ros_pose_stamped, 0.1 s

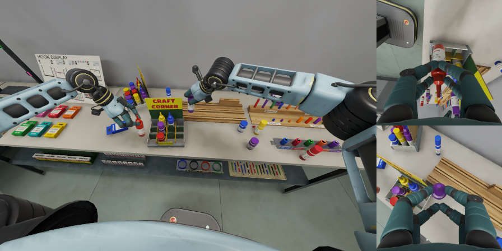R 583 56 224, 44 38 -81, 65 -76 0, 16, tips 18 -16 131, 19 16 131, -19 6 127, -19 -5 127. L 442 298 181, 11 -36 -93, 96 29 0, 0, tips 18 4 130, 19 -9 130, -19 -18 131, -19 16 131. Base. Camera 130 14 597, 61 9 -78, 15 -99 0
right_pose: {position: {x: 0.5831, y: 0.0565, z: 0.2240}, orientation: {x: -0.894, y: -0.327, z: -0.287, w: 0.105}}
right_gripper: {position: 0.0160}
right_thumb: {thumb_x: 0.0185, thumb_y: -0.0163, thumb_z: 0.1305}
right_index: {index_x: 0.0186, index_y: 0.0158, index_z: 0.1308}
right_middle: {middle_x: -0.0186, middle_y: 0.0063, middle_z: 0.1271}
right_ring: {ring_x: -0.0186, ring_y: -0.0054, ring_z: 0.1268}
left_pose: {position: {x: 0.4418, y: 0.2982, z: 0.1814}, orientation: {x: 0.585, y: 0.788, z: -0.112, w: 0.154}}
left_gripper: {position: 0.0000}
left_thumb: {thumb_x: 0.0183, thumb_y: 0.0044, thumb_z: 0.1303}
left_index: {index_x: 0.0186, index_y: -0.0087, index_z: 0.1303}
left_middle: {middle_x: -0.0186, middle_y: -0.0180, middle_z: 0.1309}
left_ring: {ring_x: -0.0186, ring_y: 0.0164, ring_z: 0.1310}
base: {forward: 0.0000, left: 0.0000, turn_left: 0.000}

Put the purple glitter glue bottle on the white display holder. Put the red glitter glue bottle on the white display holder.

right_pose: {position: {x: 0.5450, y: 0.0878, z: 0.2292}, orientation: {x: -0.884, y: -0.353, z: -0.286, w: 0.113}}
right_gripper: {position: 0.0010}
right_thumb: {thumb_x: 0.0185, thumb_y: -0.0034, thumb_z: 0.1255}
right_index: {index_x: 0.0186, index_y: -0.0048, index_z: 0.1219}
right_middle: {middle_x: -0.0186, middle_y: -0.0017, middle_z: 0.1233}
right_ring: {ring_x: -0.0186, ring_y: 0.0014, ring_z: 0.1232}
left_pose: {position: {x: 0.4606, y: 0.2920, z: 0.1949}, orientation: {x: 0.497, y: 0.844, z: -0.085, w: 0.184}}
left_gripper: {position: 0.0005}
left_thumb: {thumb_x: 0.0183, thumb_y: 0.0017, thumb_z: 0.1299}
left_index: {index_x: 0.0186, index_y: -0.0047, index_z: 0.1288}
left_middle: {middle_x: -0.0186, middle_y: -0.0129, middle_z: 0.1293}
left_ring: {ring_x: -0.0186, ring_y: 0.0113, ring_z: 0.1295}
base: {forward: 0.0002, left: 0.0001, turn_left: 0.000}
